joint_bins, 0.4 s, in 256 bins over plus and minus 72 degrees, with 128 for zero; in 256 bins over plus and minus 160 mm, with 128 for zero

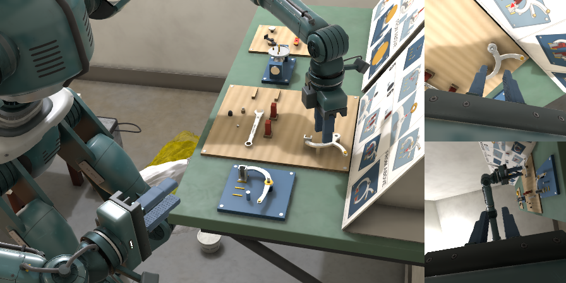R joints 78 72 -93 92 6 58 -18, 487 -231 994, 22 97 1, 0 1 -100, 25. L joints 90 23 -99 58 95 -81 -105, 602 179 845, 1 -1 -100, 65 -76 2, 30. Torso joints 321. Base. Camera 892 -768 1641, -39 66 -64, 89 45 -8

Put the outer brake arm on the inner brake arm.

128 128 128 128 128 128 128 59 126 126 128 124 127 129 126 54 128 128 128 128
